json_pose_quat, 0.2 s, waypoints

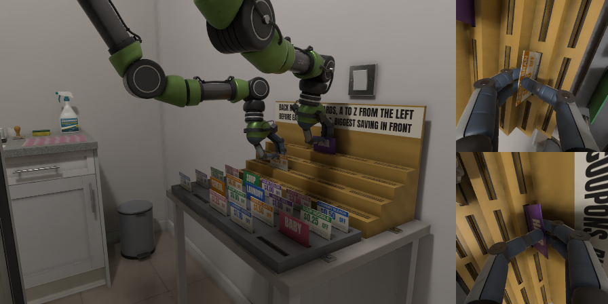R 749 19 144, 57 14 -81, 82 -9 57, 0, tips 0 8 135, 12 19 146, -12 20 146. L 661 127 82, 53 -15 -83, -85 -9 -52, 0, tips 0 -8 135, 12 -19 147, -12 -19 146. Base. Camera 23 -637 305, 50 84 -20, 86 -51 -1
{"right": {"position": [0.749, 0.019, 0.144], "rotation": [0.154, 0.687, 0.656, 0.271], "gripper": 0.000, "thumb": [0.000, 0.008, 0.135], "index": [0.012, 0.019, 0.146], "middle": [-0.012, 0.020, 0.146]}, "left": {"position": [0.661, 0.127, 0.082], "rotation": [0.134, -0.693, 0.661, -0.255], "gripper": 0.000, "thumb": [0.000, -0.008, 0.135], "index": [0.012, -0.019, 0.147], "middle": [-0.012, -0.019, 0.146]}, "base": [0.000, 0.000, 0.000]}

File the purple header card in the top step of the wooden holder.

{"right": {"position": [0.749, 0.019, 0.143], "thumb": [0.000, 0.009, 0.135], "index": [0.012, 0.015, 0.145], "middle": [-0.012, 0.015, 0.145]}, "left": {"position": [0.661, 0.127, 0.083], "thumb": [0.000, -0.010, 0.134], "index": [0.012, -0.015, 0.145], "middle": [-0.012, -0.015, 0.145]}}
